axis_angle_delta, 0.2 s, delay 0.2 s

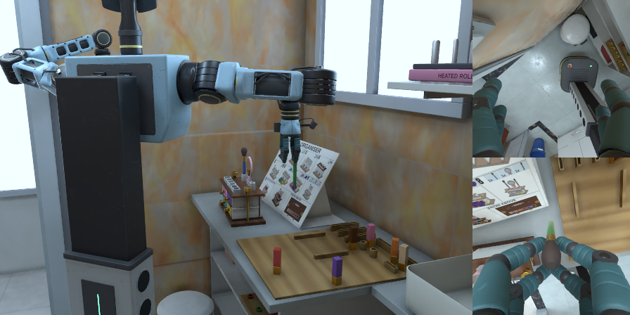R 391 -371 263, 1 0 -100, -91 -41 0, 8, tips 18 -12 130, 19 12 131, -19 6 131, -19 -5 131. L 353 335 451, 0 0 -100, 0 -100 0, 112, tips 19 66 131, 19 -66 131, -19 -66 131, -19 66 131. Base. Camera -952 -696 568, 91 35 -21, 36 -93 -1

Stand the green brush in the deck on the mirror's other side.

right position: 3.5 12.6 1.2; rotation: 0.02 0.01 1.00 28.1; gripper: 0.0; thumb: 0.0 0.7 -0.3; index: 0.0 -1.3 -0.5; middle: 0.0 -1.3 -0.6; ring: 0.0 1.3 -0.6
left position: 0.0 0.0 0.0; rotation: -0.83 -0.54 0.09 0.1
base: 0.0 0.0 0.0
